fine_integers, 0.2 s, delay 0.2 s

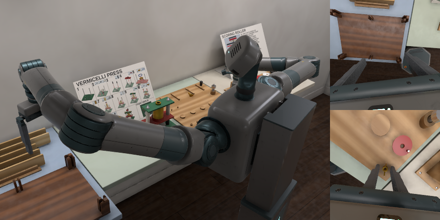R 360 -581 26, 0 0 -100, 33 -94 0, 36. L 501 518 341, 0 0 -100, 0 -100 0, 128. Base. Camera -373 969 1080, 52 -65 -56, -77 -64 3
36025,-58088,2552,-30935,-5249,53,3557,50069,51840,34114,31412,14,-24,12800,0,0,0

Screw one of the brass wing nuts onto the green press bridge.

35993,-58101,2513,-30948,-5254,-12,756,50060,51831,34123,31413,13,-22,12800,2,0,-2
